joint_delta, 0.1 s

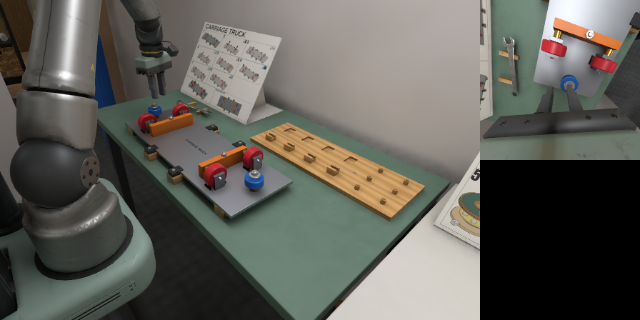R joints -45 30 6 93 -4 57 119, 394 414 80, 0 0 -100, -92 -40 0, 26. Torso joints 476. Base. Camera 27 -465 423, 53 65 -55, 78 -62 1

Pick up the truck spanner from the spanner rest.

R521513519484487504407500
